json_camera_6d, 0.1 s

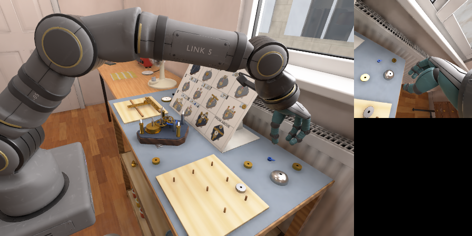R 249 49 432, -1 87 49, 99 -5 10, 25, tips 12 20 105, 20 58 105, 5 58 105. Base. Camera 428, 1 -87 -50
{"arm": {"position": [0.249, 0.049, 0.432], "rotation": [-0.107, -0.493, 0.864, 0.994, -0.046, 0.098], "gripper": 0.025, "thumb": [0.012, 0.020, 0.105], "index": [0.020, 0.058, 0.105], "middle": [0.005, 0.058, 0.105]}, "base": [0.000, 0.000, 0.000]}

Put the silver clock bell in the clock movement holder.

{"arm": {"position": [0.259, 0.049, 0.439], "rotation": [-0.107, -0.493, 0.864, 0.994, -0.046, 0.098], "gripper": 0.040, "thumb": [0.012, 0.010, 0.105], "index": [0.020, 0.068, 0.105], "middle": [0.005, 0.068, 0.105]}, "base": [0.000, 0.000, 0.000]}
